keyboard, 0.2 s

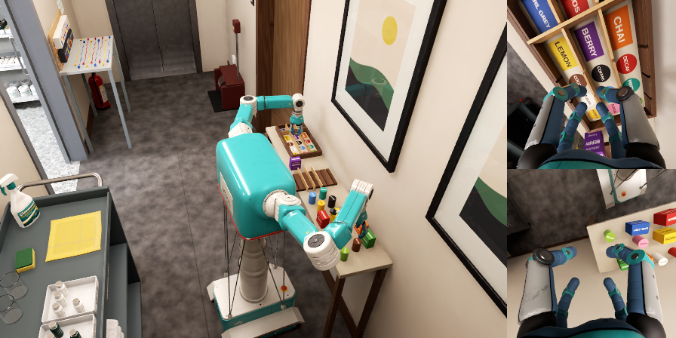R 379 1147 981, 0 100 0, 72 0 70, 59, tips 0 -36 123, 36 0 123, 0 36 123, -36 0 123. L 250 1325 1909, 0 100 -3, 79 2 61, 23, tips 0 18 123, 18 0 123, 0 -18 123, -19 0 123. Base. Camera 2276, 0 65 76, 100 1 0

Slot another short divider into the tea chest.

L> d2 r1 s54 e11 l1 x1
